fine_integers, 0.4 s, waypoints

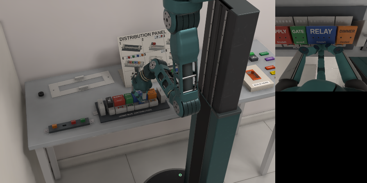R 156 -235 70, 1 -12 -99, -86 51 -7, 0, tips 0 -5 152, 5 3 151, -6 3 152. Base. Camera 520 966 1159, -21 -74 -64, -96 29 -2
15620,-23514,7031,15214,-26840,1665,0,0,-513,15183,540,311,15138,-595,343,15244,0,0,0

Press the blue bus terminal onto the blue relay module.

15523,-23243,6473,15239,-26836,1342,4996,0,2746,12724,-3152,-1805,11418,3176,-1840,11366,3,0,-6
